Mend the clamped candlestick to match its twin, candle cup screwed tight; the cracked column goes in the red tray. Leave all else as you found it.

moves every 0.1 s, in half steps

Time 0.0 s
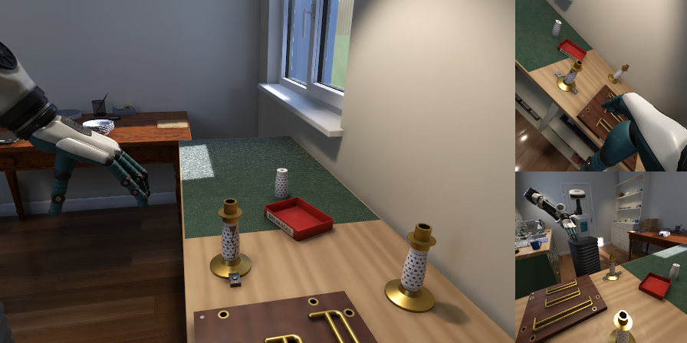C522 R442562369500600500591500541096t515488623i521606624m504606625r487607622l472604602e371482301

R498496502
hold
Ri501500500r500489501l500498501
Ri502500500m501500500r500458494l502476507
Ri502500500m502500500r502437467l506446496
Rm502500500r503450448l507439468
Rl505462455
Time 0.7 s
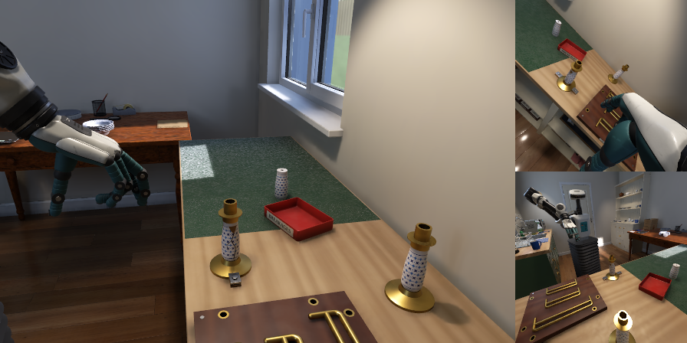C522 R442562369500600500591500541096t515488623i523605624m506606625r489543590l477549597e371482301

Rl501489465
Rl500500486
Rr500500495l501500495
R498498502l501501496
Rr500501497l500501497
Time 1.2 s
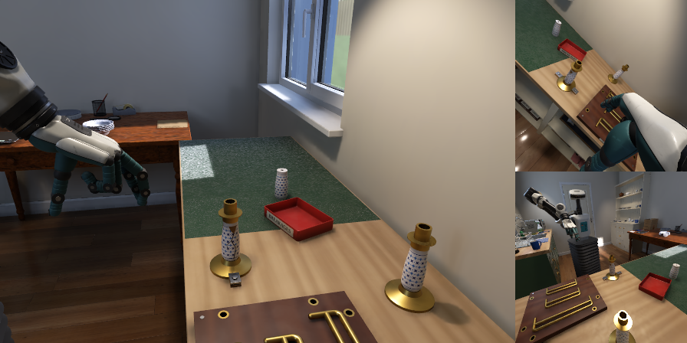C522 R442562369500600500591500541096t515488623i523606624m506606625r490540567l479538561e371482301

R498500502e514506486
Re520504482
Re526502478
Re528500480
Re528500480
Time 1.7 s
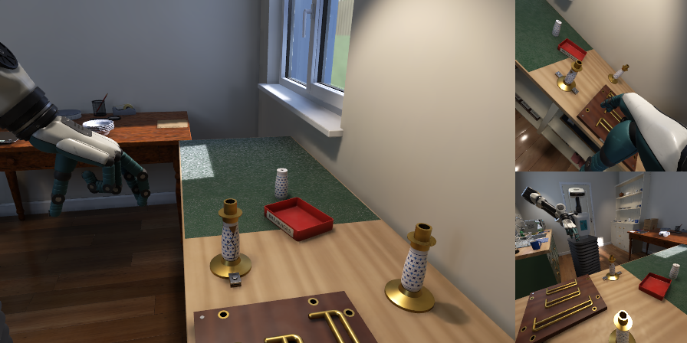C522 R442562369500600500591500541096t515488623i523606624m506606625r490541566l479539560e375481298

Re530498482
Re530496482
Re530494484
Re530492486
Re530490490
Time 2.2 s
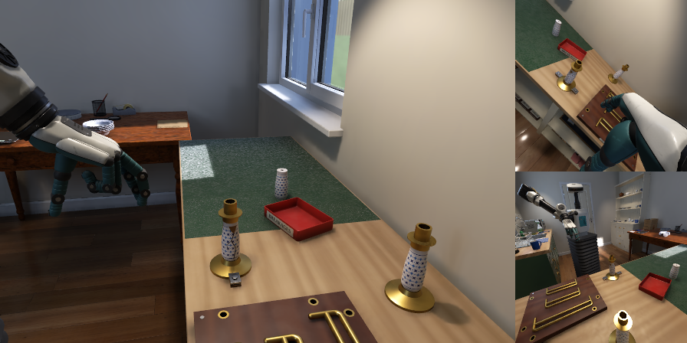C522 R442562369500600500591500541096t515488623i523606624m506606625r490541566l479539560e382478296

Re528488492
Re526488494
Re524486496
Re524484498
Re522484498
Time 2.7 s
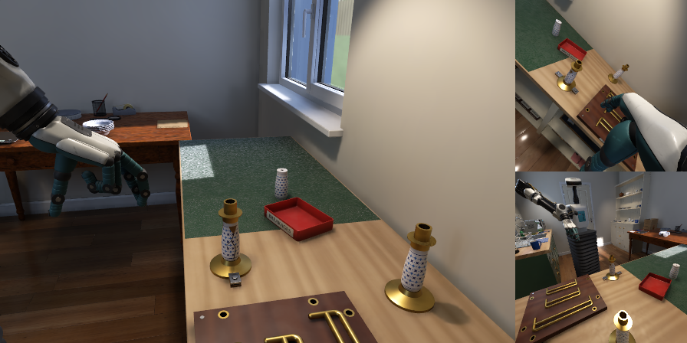C522 R442562369500600500591500541096t515488623i523606624m506606625r490541566l479539560e388472296

Re518486500
R498498502e514490500
R498496504e512490500
Re510492500
Re506494498
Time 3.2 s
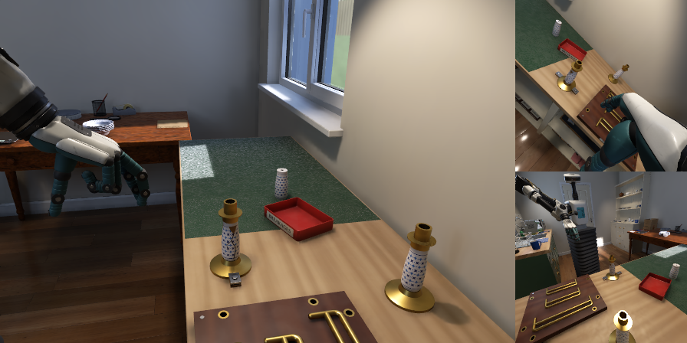C522 R442562369500600500591500541096t515488623i523606624m506606625r490541566l479539560e392468298

R498496502
hold
hold
hold
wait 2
R500494502
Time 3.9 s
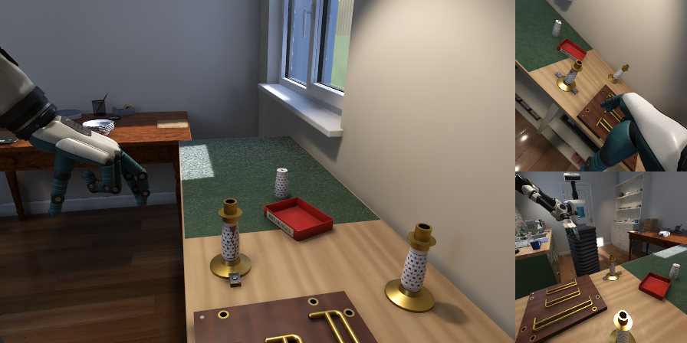C522 R442562369500600500591500541096t515488623i523606624m506606625r490541566l479539560e392468298

R502494502502500498500
R506492500
R508490500504500496500
R512486500504502496500
R514484498506502494500
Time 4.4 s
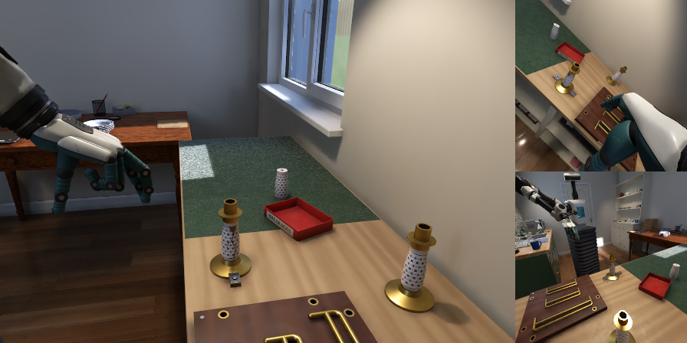C522 R443561369502600502591498541096t515488623i523606624m506606625r490541566l479539560e391469295

R516482496508502492500
R520480496508502492500
R522476494510502492500
R526474494510502490500
R526474490512504488500
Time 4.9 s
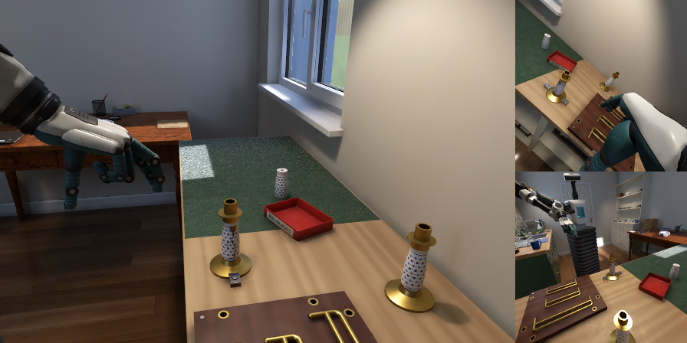C522 R449556367509599510592488538096t515488623i523606624m506606625r490541566l479539560e389475289

R530474488512504488500
R530474486512504488500
R532472484514504486500
R532470482514506484500
R534470480514508484500
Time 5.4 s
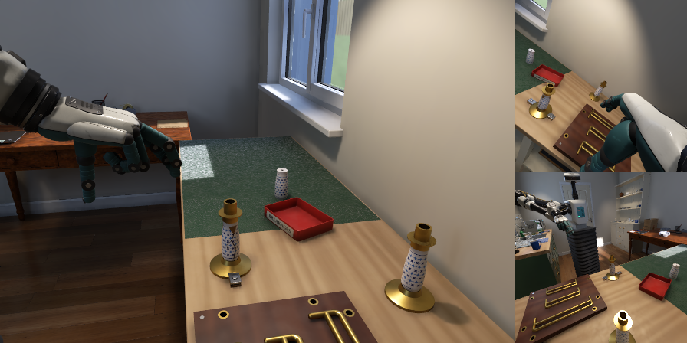C522 R458550363520596520591474533096t515488623i523606624m506606625r490541566l479539560e384487280

R534472478514508484500
R534474476516508484500
R536476472516508484500e476578474
R534478472516508484500
R534480470516510484500
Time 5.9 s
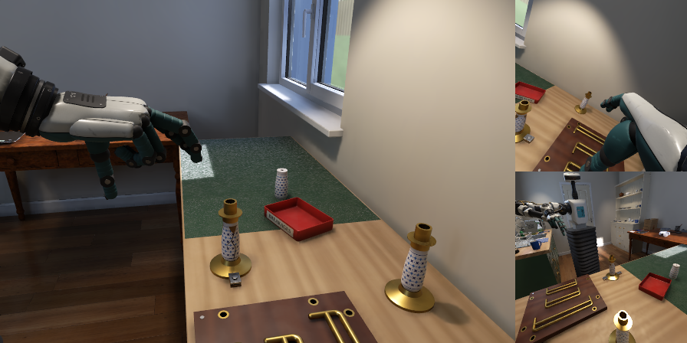C522 R467544356535589530588458522096t515488623i523606624m506606625r490541566l479539560e379503274

R532486470516512484500
R532488470516512484500
R532492472516512484500
R530496474516512484500e480600512
R528502476516514486500e482600520
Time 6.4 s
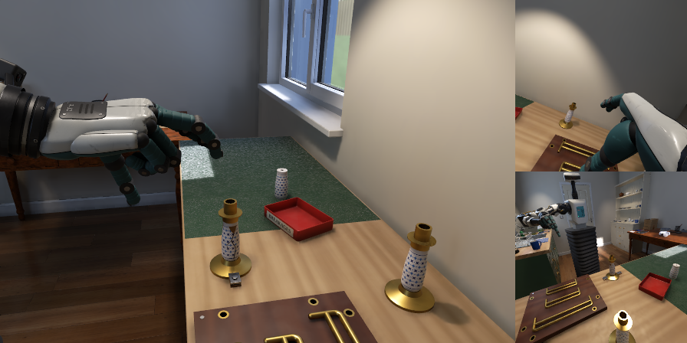C522 R475541348549579537583445507096t515488623i523606624m506606625r490541566l479539560e373526273

R526506480516514486500
R526512484514514488500
R526516490514514490500
R524520496516514490500
R522524504514512492500
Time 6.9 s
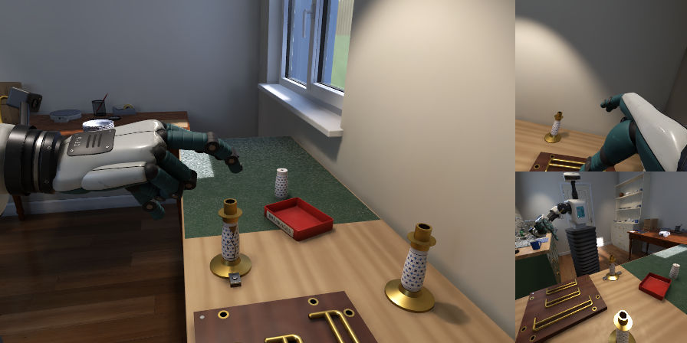C522 R482545344561568540577437490096t515488623i523606624m506606625r490541566l479539560e370551284

R520526512514512494500
R518528520514512494500
R516532528514512496500
R516532538512510498500
R516532546510510500500
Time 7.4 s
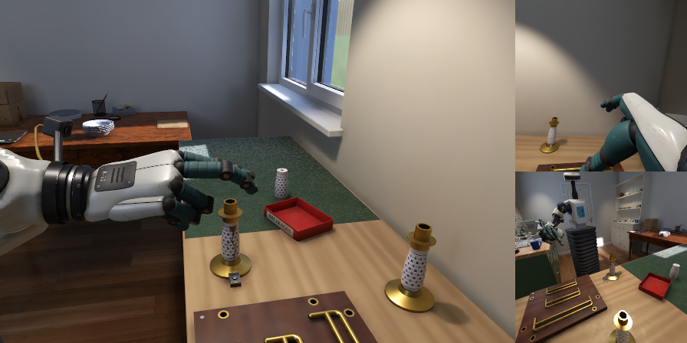C522 R487552349567561542573436475096t515488623i523606624m506606625r490541566l479539560e370571305

R518538544498514502500
R520554536480520510500
R520566522458524522500
R512570508444526534500
R500566500438522542500
